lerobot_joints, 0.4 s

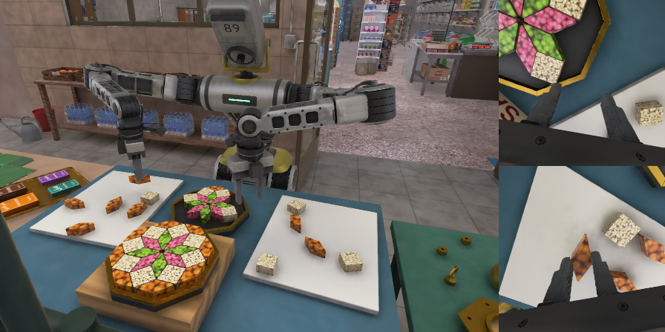R joints 114 63 -113 125 -83 82 -75, 354 -242 80, 0 0 -100, 71 71 0, 26. L joints 107 40 -106 120 -81 79 -59, 362 122 77, 0 -1 -100, -69 73 -1, 55. Torso joints 366. Base. Camera 1028 348 518, -85 -29 -44, -32 95 0
{"right_j1.pos": 113.8, "right_j2.pos": 62.6, "right_j3.pos": -113.4, "right_j4.pos": 125.4, "right_j5.pos": -82.7, "right_j6.pos": 82.4, "right_j7.pos": -74.8, "right_grip.pos": 24, "left_j1.pos": 106.9, "left_j2.pos": 39.6, "left_j3.pos": -105.8, "left_j4.pos": 120.2, "left_j5.pos": -81.3, "left_j6.pos": 78.9, "left_j7.pos": -58.5, "left_grip.pos": 50, "t1.pos": 366.5, "forward.pos": 0.0, "left.pos": 0.0, "turn_left.pos": 0.0}

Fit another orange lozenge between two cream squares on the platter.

{"right_j1.pos": 111.8, "right_j2.pos": 46.7, "right_j3.pos": -109.5, "right_j4.pos": 126.9, "right_j5.pos": -80.0, "right_j6.pos": 78.8, "right_j7.pos": -74.2, "right_grip.pos": 21, "left_j1.pos": 110.5, "left_j2.pos": 54.0, "left_j3.pos": -109.1, "left_j4.pos": 130.8, "left_j5.pos": -82.5, "left_j6.pos": 80.4, "left_j7.pos": -52.8, "left_grip.pos": 50, "t1.pos": 365.7, "forward.pos": 0.0, "left.pos": 0.0, "turn_left.pos": 0.0}
